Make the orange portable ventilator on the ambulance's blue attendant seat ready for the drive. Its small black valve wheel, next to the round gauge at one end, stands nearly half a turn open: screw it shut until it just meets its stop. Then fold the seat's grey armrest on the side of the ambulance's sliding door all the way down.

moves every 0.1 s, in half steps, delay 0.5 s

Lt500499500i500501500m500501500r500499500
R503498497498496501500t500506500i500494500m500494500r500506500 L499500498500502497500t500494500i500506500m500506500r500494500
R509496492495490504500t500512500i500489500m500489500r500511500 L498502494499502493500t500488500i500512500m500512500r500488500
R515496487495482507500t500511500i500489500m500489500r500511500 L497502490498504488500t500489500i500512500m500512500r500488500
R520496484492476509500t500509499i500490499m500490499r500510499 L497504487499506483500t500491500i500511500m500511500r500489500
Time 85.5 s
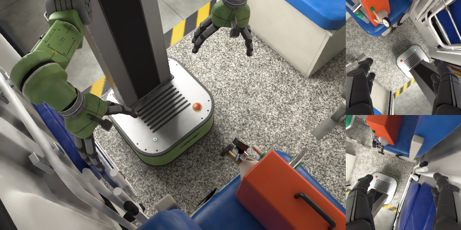C566 R445682317529595489450505413126t518426647i518574647m482574647r482426647e419655393 L513693386485598485401485502126t518574647i518426647m482426647r482574647e489647463

R526494481490472510500t500506500i500491500m500491500r500509500 L499504483499508480500t500494500i500511500m500511500r500489500
R528492480489468512500t500505500i500496500m500496500r500504500 L498506481499510477500t500495500i500510500m500510500r500490500
R528490480489466515500t500499500i500498500m500498500r500502500 L496506480498510476500t500495500i500504500m500504500r500496500
R524488483489466515500t500505502i500484501m500484501r500516501 L495506481497510474500t500493500i500503500m500503500r500497500
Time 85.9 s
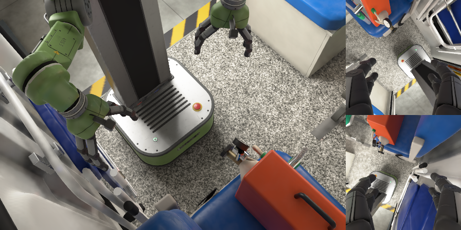C566 R447682315527596489456502410111t518437647i518563647m482563647r482437647e419655391 L513694385489598485401490504110t518563647i518437647m482437647r482563647e489647464

R523486487487466513500t500499500i500498500m500498500r500502500 L495506481497510477500t500499500i500508500m500508500r500492500
R520484489487466513500t500502500i500498500m500498500r500502500 L496506483497510477500t500488500i500526498m500526498r500474498
R518482490487466516500t500501499i500506499m500506499r500494499 L496508483495510475500t500499500i500499500m500499500r500501500
R519482492487466516500 L494508484495512475500t500499500
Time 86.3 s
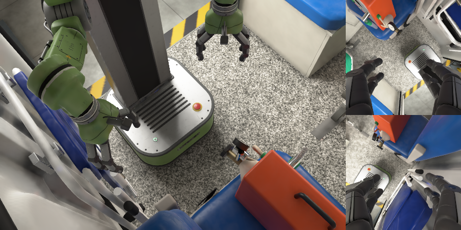C566 R452680311521597487478492403098t518443647i518556647m482556647r482444647e420655385 L513695381504599485401506510091t518556647i518448647m482448647r482552647e493649464

R518482493489466515500 L496508485495512475500i500487500m500487500
R516480494489466515500 L496508485495510475500
R515480496489466515500i500501500m500501500r500499500 L496508485495510475500
R515480496487466516500 L496508485495510475500i500499500m500499500
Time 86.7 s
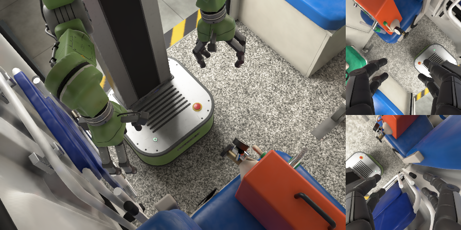C566 R456678308515597484500484401091t518444647i518551647m482551647r482449647e421653382 L513696377518597482404521516069t518548647i518462646m482462646r482538646e495650464

R515478496487466516500 L496508485495510475500
R513476497490466516500 L494510487495512475500
R512476498490468516500 L494508487495512475500
R512474498490468516500 L494508487495512475500
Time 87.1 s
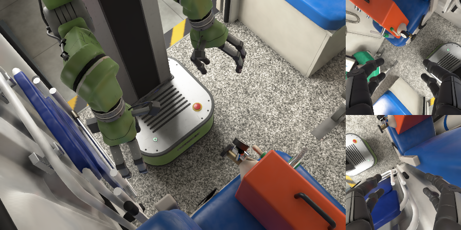C566 R460674306508597478530476407092t518446647i518554647m482554647r482446647e423651379 L512698373535591477412540523084t518550647i518450647m482450647r482550647e499652464

R512474498488466517500 L495508488495512475500
R512472498488466517500 L495510488494512474500
R510472500490466516500 L495510488493512475500
R510470500490468516500 L497510490494512477500
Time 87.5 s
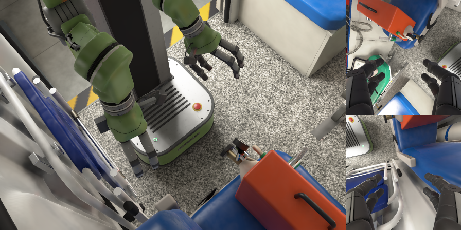C566 R463669305503596471554474420093t518446647i518554647m482554647r482446647e424648378 L512700370549582471422556528084t518550647i518450647m482450647r482551647e501653462

R510470500490468516500 L497508490494512477500
R510468500490466516500 L495508488494512474500
R506468498490466519500 L497510490494512474500
R507466496490466519500 L495510491493512475500
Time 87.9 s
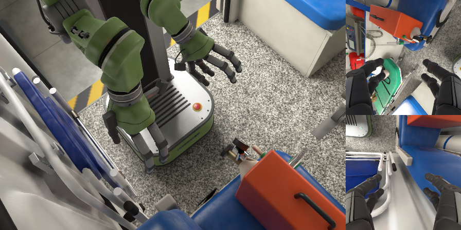C566 R465663304499593464575477438093t518446647i518554647m482554647r482446647e425646378 L512702367560571463437571532084t518550647i518450647m482450647r482551647e503654461

R509466495491468518500e503480500 L495510491493512475500
R511466494491468518500e503478500 L494510489494514474500e501508492
R509464492490468519500 L497510490494514474500
R509464492490466519500 L496510493495514475500
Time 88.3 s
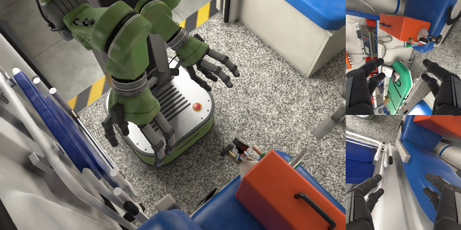C566 R467657303497590457590483459093t518446647i518554647m482554647r482446647e426643378 L511703364568557455453582533084t518550647i518450647m482450647r482551647e504656459

R511462491490468519500 L496506493494514477500
R510462490490468519500 L496508493493514475500
R511462488490468519500 L496510493494514474500
R512462490491468520500 L495508491494514474500
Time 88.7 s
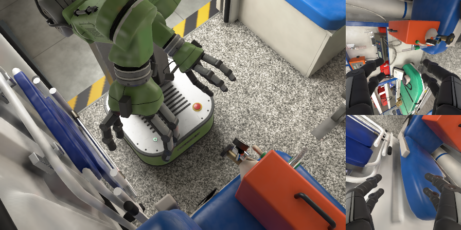C566 R469650302496587450598494482093t518446647i518554647m482554647r482446647e427639378 L511705361573542446473590533084t518550647i518450647m482450647r482551647e504657457

R512460490491468520500 L496506493493514475500
R511460488491468520500 L496506493494514477500
R510462490491470518500 L496506493494514477500
R511464491491472518500 L496506495495512478500
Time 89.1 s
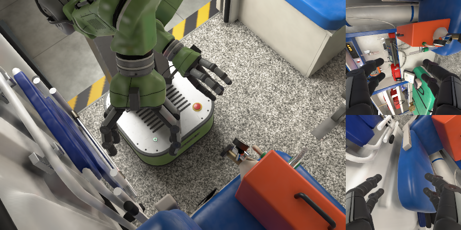C566 R471642299497582444600508506093t518446647i518554647m482554647r482446647e428636377 L510707359574526437493595531084t518550647i518450647m482450647r482551647e503658456

R508470494493476514500 L497506497498510481500
R506474495493482511500 L497504497499508486500
R503484497496488508500 L497502497497506490500
R502490499e506502495
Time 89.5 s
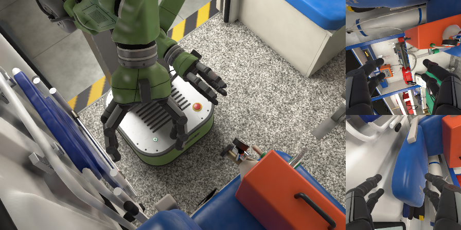C566 R474634296499578438594523527093t518446647i518554647m482554647r482446647e430633376 L509708357570510429513596526084t518550647i518450647m482450647r482551647e502659454

R500496500498498501500e505506496
Re502504499
hold
hold
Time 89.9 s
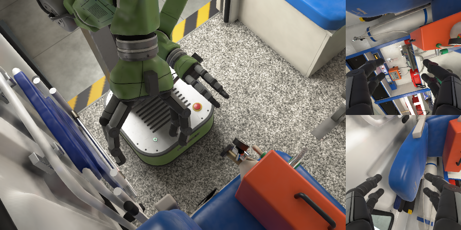C566 R476629295501576435586532538093t518446647i518554647m482554647r482446647e431631375 L509708356566501425525594523084t518550647i518450647m482450647r482551647e501660452

hold
hold
hold
R498498504 L500498503
hold
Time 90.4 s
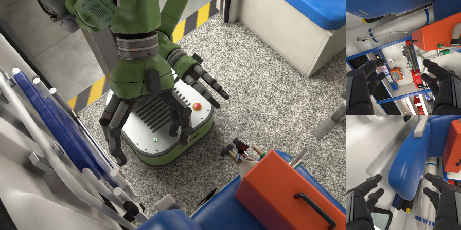C566 R476629294501575434586533539093t518446647i518554647m482554647r482446647e432631374 L509708355566500425525594522084t518550647i518450647m482450647r482551647e501661452

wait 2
R498500501 L498500501
R498506501e502508499 L498506501
R500514503e502518499 L498516501
R500524503e502528499 L500526503e499524498
R498530501e502534499 L500532503e499530498
R498538501e500542500 L500538500e499538498
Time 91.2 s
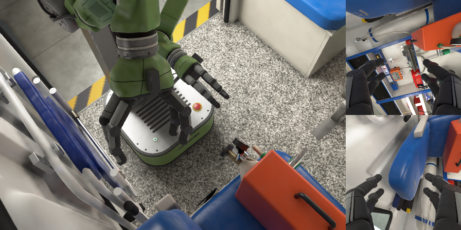C566 R476629295501575434586533539093t518446647i518554647m482554647r482446647e431631374 L509708356566500425525594522084t518550647i518450647m482450647r482551647e501661453

R498548501e500546500 L500546500e499544498
R498552501e498550501 L498552501e496546495
R498554501e497550503 L498554501e496546495
R500548503e500546500 L498548501e499546498
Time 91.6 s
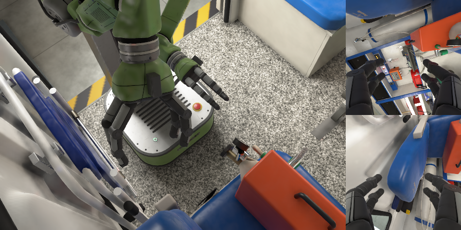C566 R476633295501575434586533539093t518446647i518554647m482554647r482446647e432637374 L509713356566500425525594522084t518550647i518450647m482450647r482551647e501665452

R500546503e500546500 L498544501e500546500
R500542503e502546499 L500544503e501546502
R500544503e502546499 L501544502e501546502
R500542503e500544500 L500544500e500546500
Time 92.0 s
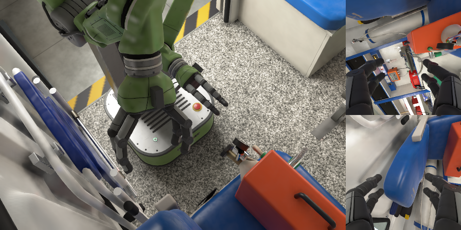C566 R476644295501575434586533539093t518446647i518554647m482554647r482446647e431647375 L509724356566500425525594522084t518550647i518450647m482450647r482551647e500674451

R498546501e500546500 L498546501e500546500
R498546501e500546500 L498546501e500546500
R498546501e500546500 L498546501e500546500
R500542503e500544500 L500542500e501546502
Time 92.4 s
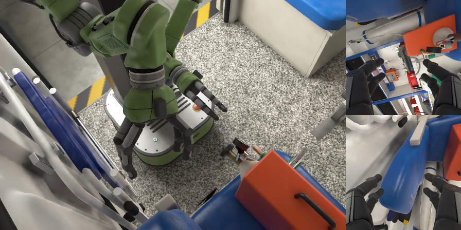C566 R476654295501575434586533539093t518446647i518554647m482554647r482446647e431657375 L509734356566500425525594522084t518550647i518450647m482450647r482551647e500684451

R500544503e500546500 L500544503e501546502
R500546503e500546500 L500546503e500546500
R498544501e502546499 L498544501e500546500
R498542501e502544499 L500544500e500546500
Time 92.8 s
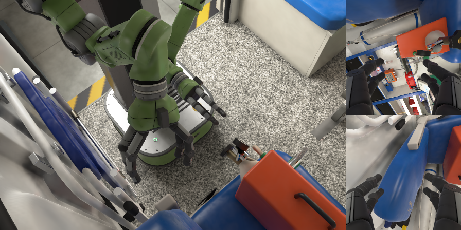C566 R476664295501575434586533539093t518446647i518554647m482554647r482446647e431666375 L508743356566500425525594522084t518550647i518450647m482450647r482551647e500694451

R498544501e500544500 L500544500e500546500
R500546503e500546500 L498546501e500546500
R500544503e502546499 L498544501e501546502
R500544500e500546500 L500546503e500546500
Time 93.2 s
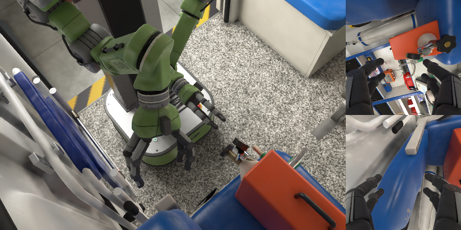C566 R476673295501575434586533539093t518446647i518554647m482554647r482446647e431676375 L508753356566500425525594522084t518550647i518450647m482450647r482551647e500703451

R500544500e500544500 L501544502e500546500
R498544501e500546500 L500544500e500546500
R500542503e500546500 L500542500e501546502
R498544501e500546500 L498544501e500546500
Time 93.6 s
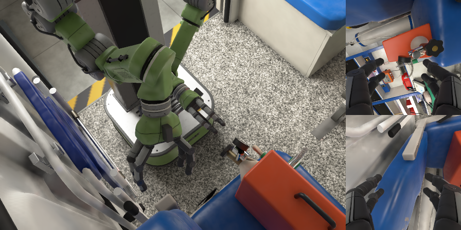C566 R476683295501575434586533539093t518446647i518554647m482554647r482446647e431685375 L508762356566500425525594522084t518550647i518450647m482450647r482551647e500713451

R498546501e500546500 L500546503e500546500
R498546501e500546500 L498546501e500546500
R500542503e502544499 L500542500e501546502
R500534503e503540497 L500534500e504544505
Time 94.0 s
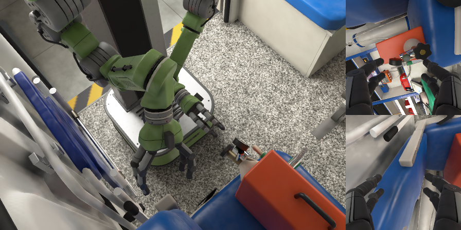C566 R476691295501575434586533539093t518446647i518554647m482554647r482446647e431692375 L509771356566500425525594522084t518550647i518450647m482450647r482551647e500720451

R500526503e503532497 L500528503e505538506
R498518501e502520499 L498518501e503524503
Re500510500 L498510501e500512500
hold
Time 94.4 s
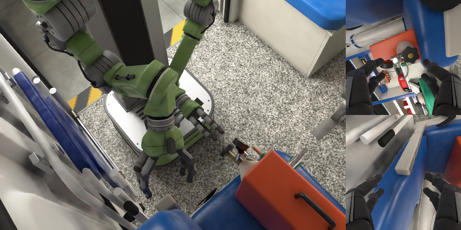C566 R476702295501575434586533539093t518446647i518554647m482554647r482446647e431704375 L508781356566500425525594522084t518550647i518450647m482450647r482551647e500732451

hold
hold
L507502489502500496500t500495500i500505500m500505500r500496500
L513502479505500493500
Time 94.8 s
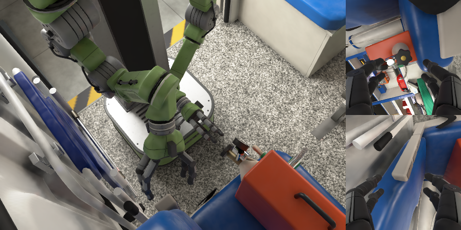C566 R476706295501575434586533539093t518446647i518554647m482554647r482446647e432709374 L508785356566500425525594522084t518550647i518450647m482450647r482551647e501738452

L519502469506500492500i500505500m500505500r500496500
L521502465506500492500i500505500m500505500r500496500
L523502465506500492500i500505500m500505500r500495500
L520502468506500492500t500499500i500505500m500505500
L518502475508500491500t500497500i500505500m500505500r500495500
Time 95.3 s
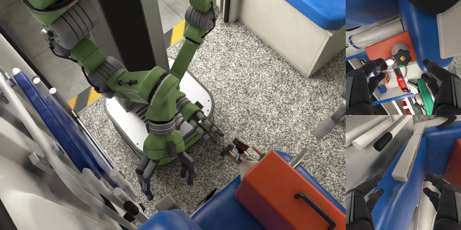C566 R476706295501575434586533539093t518446647i518554647m482554647r482446647e432709374 L509786354566500425527594523080t518547647i518452647m482452647r482549647e500738451

L516500479506500492500i500505500m500505500r500495500
L513500487505500496500t500496500i500505500m500505500r500495500
L508500491t500495500i500505500m500505500r500495500
Li500505500m500505500r500495500
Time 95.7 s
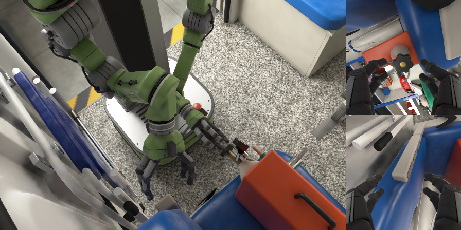C566 R476706295501575434586533539093t518446647i518554647m482554647r482446647e432709374 L514786347566499425532591528071t518545647i518458647m482458647r482544647e497738447

Lt500495500i500505500m500505500r500495500
Lt500495500i500505500m500505500r500495500
Lt500495500i500505500m500505500r500495500
Lt500494500i500505500m500501500r500495500
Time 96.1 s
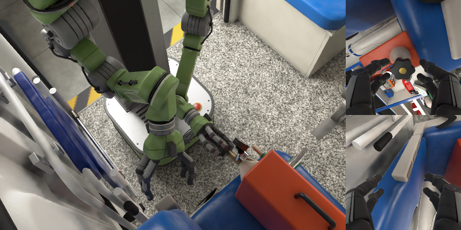C566 R476706295501575434586533539093t518446647i518554647m482554647r482446647e432709374 L517787343566500425536588531062t518541647i518463647m482463647r482539647e497738445

Lt500494500i500505500r500495500
Lt500494500i500505500r500494500
Lt500494500i500505500r500499500
Lt500494500i500501500
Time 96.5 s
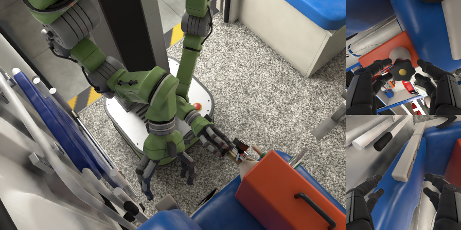C566 R476706295501575434586533539093t518446647i518554647m482554647r482446647e432709374 L517787342566500425536588531050t518535647i518469647m482468647r482533647e496738445

Lt500494499
L500500500502500499500
L500498500511500488500t500491497i500515496m500514497r500486496
L498498501524500473500t500483494i500528490m500527492r500473491
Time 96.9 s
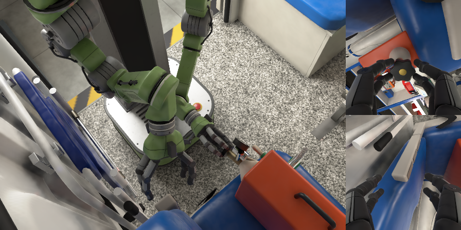C566 R476706295501575434586533539093t518446647i518554647m482554647r482446647e432709374 L517787342566500425536588531039t518528647i518473647m482468647r482529647e496738445

L498498501537500457500t500477490i500536484m500535487r500465486
L498500501550500444500
L498500501561500432500m500532488r500465486
L498498501569500423500m500531488
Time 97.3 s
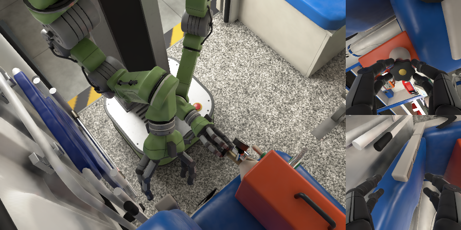C566 R476706295501575434586533539093t518446647i518554647m482554647r482446647e432709374 L517787342566500425537587532035t518523647i518473647m482468647r482530647e496738445

R498500501 L497498500574500416500
L497498500575500415500
L494498499575500415500
L494498499577500414500
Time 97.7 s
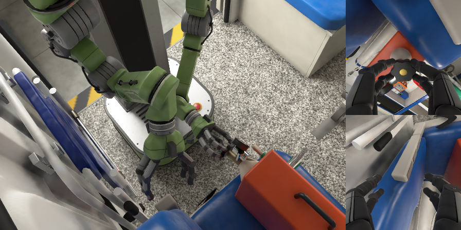C566 R476706295501575434586533539093t518446647i518554647m482554647r482446647e432709374 L517787342566500425560559553030t520522646i518475646m482471646r482528646e496738445

L493498498575502415500
L493498498572502418500i501532486m501529489r501465486
L492498496567502424500
L492498496562500431500
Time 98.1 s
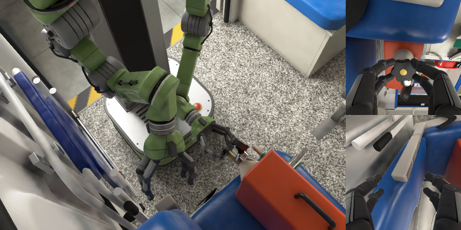C566 R476706295501575434586533539093t518446647i518554647m482554647r482446647e432709374 L518787343567500426574487566030t520522646i518476646m482472646r482529646e496737444

L493500498553500441500
L495500497542502453500i501532486m501529489r501464486
L495502497532502466500
L493502498522502477500
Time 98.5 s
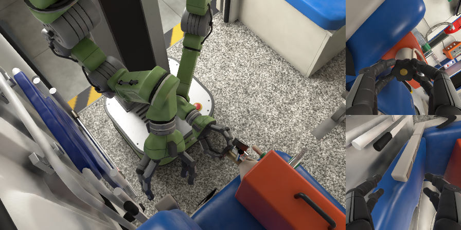C566 R476706295501575434586533539093t518446647i518554647m482554647r482446647e432709374 L518787343567499425546422542030t520522646i518476646m482472646r482529647e496736444

L492502496514502486500i501532486m501529489r501464485
hold
hold
Lt498477491i501532486m501529489r501464485
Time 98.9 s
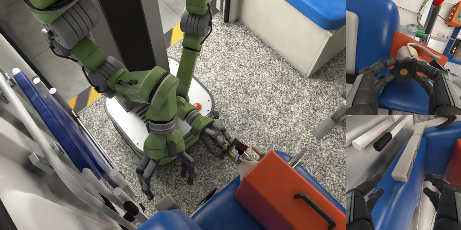C566 R476706295501575434586533539093t518446647i518554647m482554647r482446647e432709374 L518786343567499426512402512030t520522646i518476646m482472646r482529647e496735443

L495502497505502496500i501532486m501529489r501464485
L495502497511502488500i501532486m502529489r501464485
L495504497519500482500i502532486m502529489r502464485
L495504497519500479500i502532486m502529489r502464485e498494491
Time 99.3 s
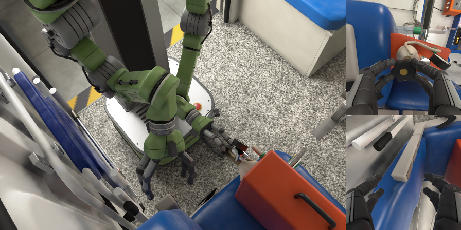C566 R476706295501575434586533539093t518446647i518554647m482554647r482446647e432709374 L518786343567499425505400505030t520522646i518476646m482473646r482529647e496735443

L493504498517502483500i502532486m502529489r502464485
L495504497511502488500i502532486m502529489r502464485
Li502532486m502529489r502464485
Li502532486m502529489r502464485
Li502532486m502529489r502464485
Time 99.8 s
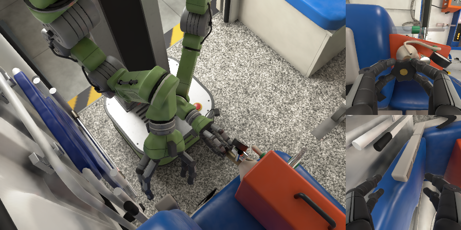C566 R476706295501575434586533539093t518446647i518554647m482554647r482446647e432709374 L518786343567499426498400500030t520522646i518476646m482473646r482529647e496735443

Lt498483494i502525491m502522493r502472491
L495504497503502500500t499494498i501509498m501508498r501490498
R499502498 L495504497500502503500t500501500i500499500m500499500r500501500
R498514494 L495502497498502504500t500501500
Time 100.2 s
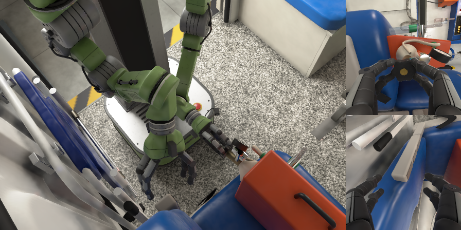C566 R476706295501575434586533539093t518446647i518554647m482554647r482446647e432709374 L518786343567499426491401494030t520522646i518476646m482473646r482529647e495734442

R495528491500498500500 L493502498t500501500i500498500m500498500r500501500
R491548486 L491502505t499501500i500498500m500497500r500501500
R489562483 L486502514500500500500t499505499i500494500m500494500r500504500
R489570480 L476500527t498511499i500487499m500489500r500510499
R491568479 L466500538t498518499i500484500m500485501r500514500
R495560481 L461506550501502502500t498518500i500482500m500482500r500517500
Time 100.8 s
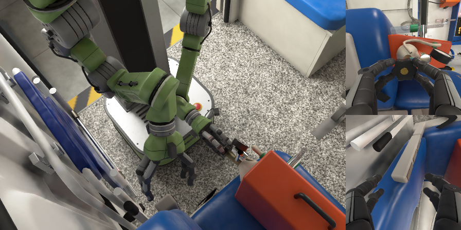C566 R475709294501575434586533539093t518446647i518554647m482554647r482446647e431711375 L517786343566499425494400495037t521527647i518474647m482472646r482532647e496734442

R500552484 L464520560504504505500t499517500i500482500m500481500r500518500
R506542492 L481542562508510509500t500515501i500482500m500481500r500518500
R511530501500498500500 L500556560511514514500t500516501i500482500m500481500r500518500
R521514516501496502500 L507558556514516517500t500518500i500482500m500482500r500517500
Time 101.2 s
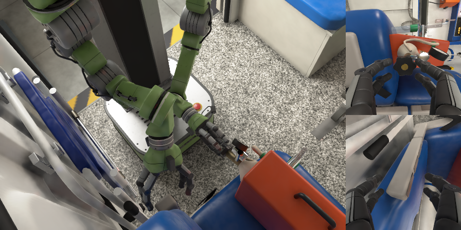C566 R473722289501576434586533540093t518446647i518554647m482554647r482446647e428718376 L513787347566500425494400495059t519538646i518463646m482461647r482540647e496734445

R530500530503492503500 L508548551512516518500i500485499r500511499
R536496540504484505500 L507536541511514514500t500508499
R541496547504478505500r500504501 L508526529509510511500m500499500
R545500551505476506500r500506501 L506514516i500499500
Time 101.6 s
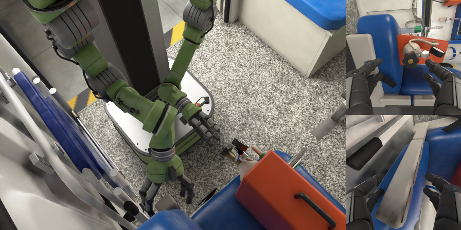C566 R474732287501576435585533540093t518446647i518554647m482554647r482446647e427721377 L508795360561508421500401490103t519560647i518441647m482438647r482563647e501734452

R547504552505474506500 L502504506503502503500
R550512552506474508500r500507501
R549520550506472508500r500509502 L500500500500500500500
R548528549506470508500r500512502
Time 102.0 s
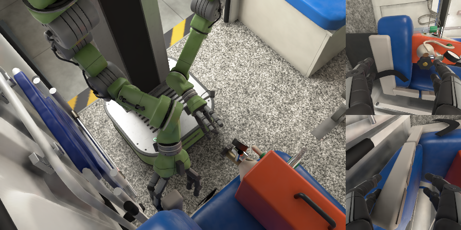C566 R481732294506577437580534549093t518446647i518554647m482554647r482441646e427721378 L510803368552520417508402481126t519574646i518426646m482426647r482573647e507732460

R546534547506470508500r500514502
R542540545505468509500r500516502
R536546543506466511500r500516502
R529552541506464511500r500514502
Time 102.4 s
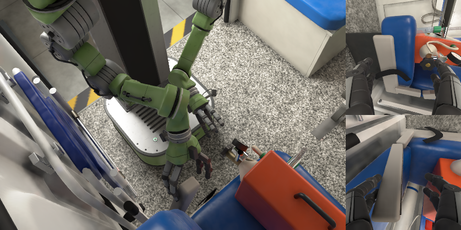C566 R490734304513580441569535563093t518446647i518554647m482554647r482438645e427721380 L510804369551522417509402480126t519574646i518426646m482426647r482574646e508732461

R523554538505462512500r500512501
R515554531503460513500
R509552526501460514500
R504548520501462514500r500507501
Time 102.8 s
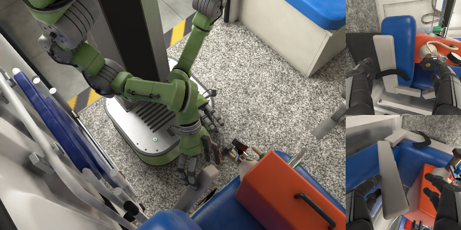C566 R499742313519582446552538577093t518446647i518554647m482554647r482445646e426722381 L510804369551522417509402480126t519574646i518426646m482426647r482574646e508732461

R501546517500462516500r500506501
R497542513499462514500
R496540511497462515500r500505500
R495536507496464514500r500505500
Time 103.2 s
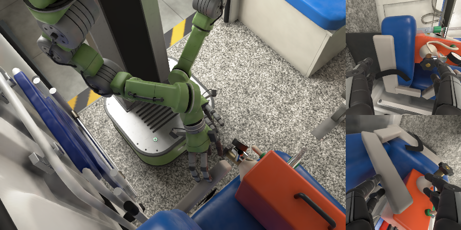C566 R503752320525585453527541587093t518446647i518554647m482554647r482449647e423724383 L510804368551522417509402480126t519574646i518426646m482426647r482574646e508732461

R493534504496464514500r500505500
R491532502494462515500r500504500
R490530500494462515500
R489528499494464515500
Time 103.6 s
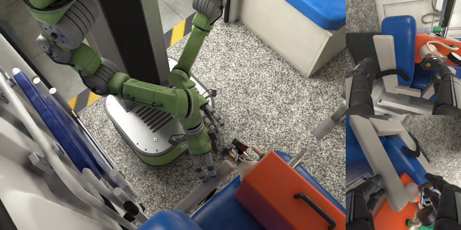C566 R503760322528587458498544590093t518446647i518554647m482554647r482448647e420725384 L510804369551522417509402480126t519574646i518426646m482426647r482574646e508732461

R487526497494464515500r500504501
R489524496495466512500e494494505 Le500502500
R489522496496470511500
R490524498496474511500r500506501
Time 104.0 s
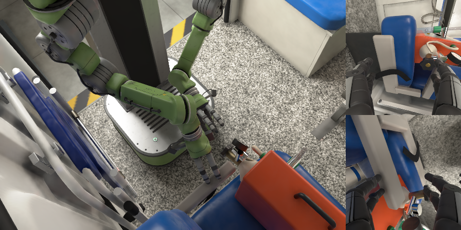C566 R502767322529588462471546584093t518445647i518554647m482554647r482447647e419726385 L510804369551522417509402480126t519574646i518426646m482426647r482574646e508732461

R493526498499478511500
R496526498500482510500t500501500r500511502
R497528500502486512500
Rr500514502
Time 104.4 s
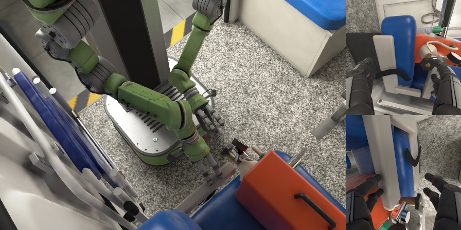C566 R500770321531588464450548572093t518445647i518554647m482554647r482443646e417725387 L510804369551522417509402480126t519574646i518426646m482426647r482574646e508732461

R500526503r500516502
Rr500518503
Rr500519503
Rt499501501r500520503
